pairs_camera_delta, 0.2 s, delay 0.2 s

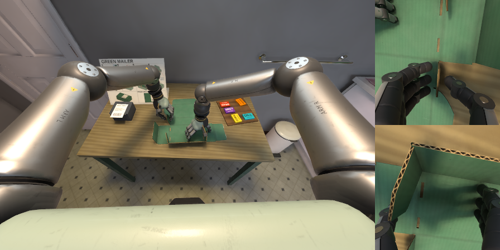R 67 51 760, 0 60 80, -95 24 -18, 125, tips 0 -73 145, 23 71 147, 0 70 146, -23 71 146. L -127 -49 794, 23 70 67, -97 18 15, 20, tips 0 20 145, 23 -18 147, 0 -17 146, -23 -18 146. Base. Camera 1459, 0 -60 -80

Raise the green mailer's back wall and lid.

R: position x=+0 y=+11 z=+11 rotation rx=-0.2 ry=-0.4 rz=-0.4 grip=-15 thumb thumb_x=+0 thumb_y=+10 thumb_z=+3 index index_x=+0 index_y=-4 index_z=+1 middle middle_x=+0 middle_y=-3 middle_z=+2 ring ring_x=+0 ring_y=-3 ring_z=+0 | L: position x=+0 y=+0 z=+2 rotation rx=-0.1 ry=+0.0 rz=+0.0 grip=-9 thumb thumb_x=+0 thumb_y=-12 thumb_z=-3 index index_x=+0 index_y=+1 index_z=+0 middle middle_x=+0 middle_y=+9 middle_z=-3 ring ring_x=+0 ring_y=+2 ring_z=+0 | base forward=+0 left=+0 turn_left=+0.0
